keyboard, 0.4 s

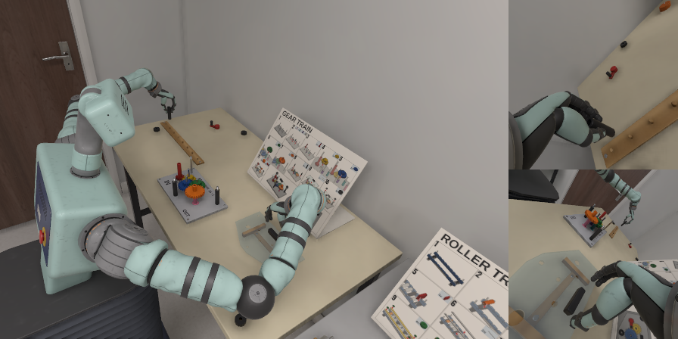R 121 740 723, 1 100 -1, -56 1 83, 64, tips 13 1 105, 18 78 105, 3 78 105. L -356 711 1417, 0 100 0, -76 0 -65, 9, tips 13 -28 104, 20 -50 105, 5 -50 105. Base. Camera 807, 4 59 81, 100 -7 0

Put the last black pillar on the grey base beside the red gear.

L> d73 r19 s55 x9 thumb 0 -3 -1 index 0 2 -1 middle 0 1 0
